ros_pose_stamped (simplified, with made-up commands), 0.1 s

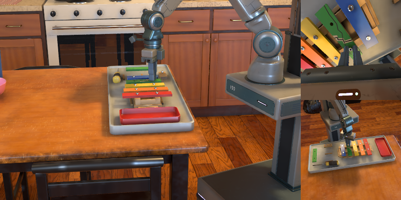R 532 -100 81, 0 0 -100, -75 -66 0, 10. Camera 1243 1421 630, -39 -85 -36, -91 42 -1
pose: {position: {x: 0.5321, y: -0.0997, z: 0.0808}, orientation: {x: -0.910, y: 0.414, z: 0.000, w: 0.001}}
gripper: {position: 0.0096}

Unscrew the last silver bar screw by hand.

pose: {position: {x: 0.5321, y: -0.0997, z: 0.0807}, orientation: {x: -0.864, y: 0.503, z: 0.000, w: 0.001}}
gripper: {position: 0.0246}
